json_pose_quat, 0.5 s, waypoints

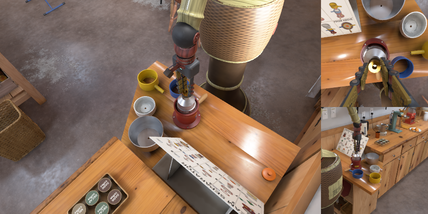R -28 -566 223, 0 0 -100, -94 34 0, 30. Base. Camera 209 -1047 921, -35 43 -83, 87 49 -11
{"arm": {"position": [-0.028, -0.566, 0.223], "rotation": [0.001, -0.576, 0.818, 0.000], "gripper": 0.030}, "base": [0.000, 0.000, 0.000]}

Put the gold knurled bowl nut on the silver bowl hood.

{"arm": {"position": [-0.029, -0.566, 0.221], "rotation": [0.001, -0.576, 0.818, -0.001], "gripper": 0.023}}
